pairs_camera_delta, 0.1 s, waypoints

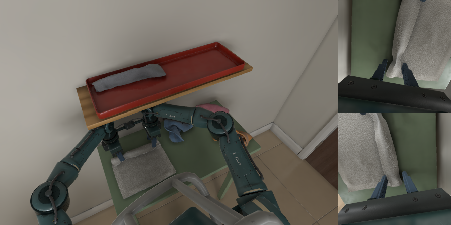R -84 138 952, -2 76 65, -45 -59 67, 41. L -223 193 905, 13 70 70, 44 59 -67, 41. Base. Camera 836, -1 -67 -75

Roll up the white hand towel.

R: position x=-4 y=+2 z=-3 rotation rx=+0.8 ry=-0.2 rz=+0.3 grip=-6 | L: position x=-5 y=+3 z=-3 grip=-10 | base forward=+0 left=+0 turn_left=+0.0
